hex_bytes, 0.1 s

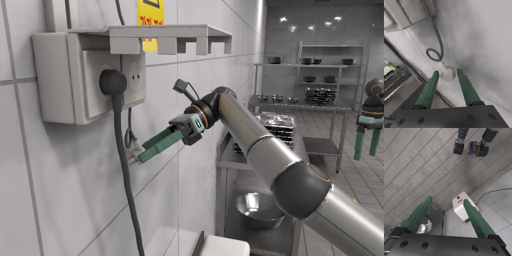R 604 342 927, 0 100 0, -87 0 -49, 80. L -103 206 546, -77 40 -49, -45 20 87, 46. Camera 1494, 0 26 96, 100 -1 0

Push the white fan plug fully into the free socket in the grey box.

800800800800800800000800800800800800800ECC
